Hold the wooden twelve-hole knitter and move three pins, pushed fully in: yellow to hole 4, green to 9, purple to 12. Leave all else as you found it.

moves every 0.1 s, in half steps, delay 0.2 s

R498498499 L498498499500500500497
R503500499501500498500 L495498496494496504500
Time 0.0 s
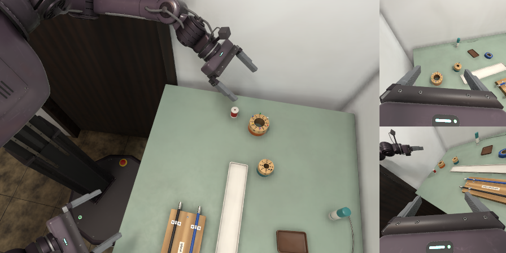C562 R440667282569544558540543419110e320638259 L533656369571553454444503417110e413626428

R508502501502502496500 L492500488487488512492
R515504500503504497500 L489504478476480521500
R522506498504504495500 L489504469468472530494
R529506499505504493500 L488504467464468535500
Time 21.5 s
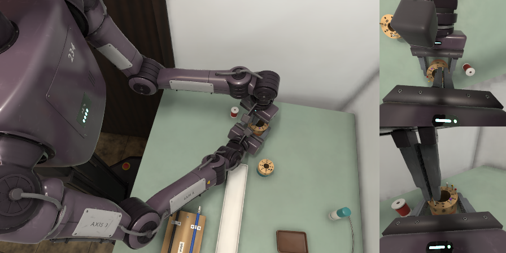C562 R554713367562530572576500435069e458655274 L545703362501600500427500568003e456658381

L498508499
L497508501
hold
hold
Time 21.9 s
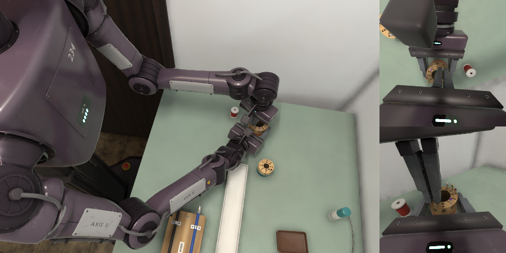C562 R554713367562530572576500435069e458655274 L545705362501600500427500569003e456658381

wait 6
L497502501
L497506501
L497512501
L498518499
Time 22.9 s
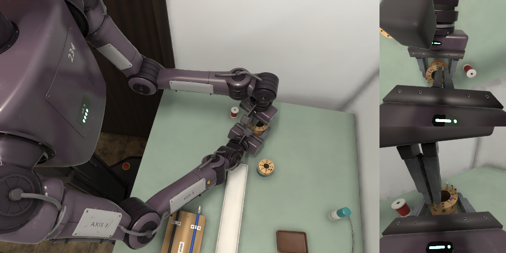C562 R554713367562530572576500435069e458655274 L545706362501600500427500568003e456658381

hold
L497506501
hold
hold
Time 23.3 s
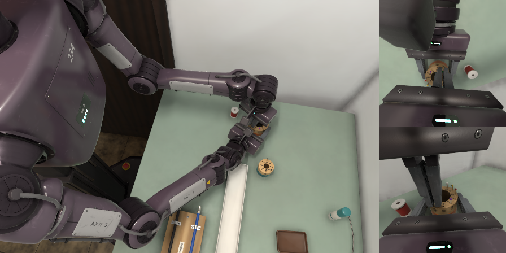C562 R554713367562530572576500435069e458655274 L545707362501600500427500568003e456658381

L497504501
L497502501500500500510
hold
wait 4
L498496499
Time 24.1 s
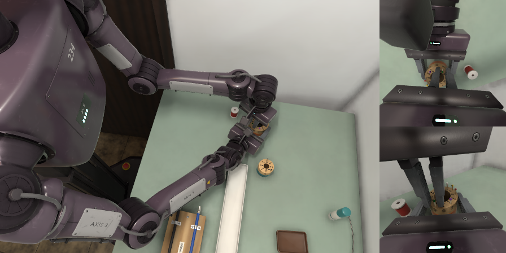C562 R554713367562530572576500435069e458655274 L545708362501600500427500568013e456658381

L498482499
L499466497
L511466489
L521478480499500502500
L524496478
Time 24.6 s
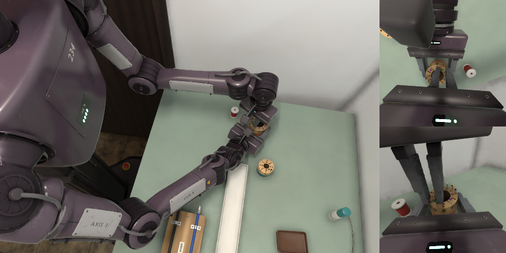C562 R554713367562530572576500435069e458655274 L546703362501600500427501568013e457657380

L521510480
L511508489
L502500496
hold
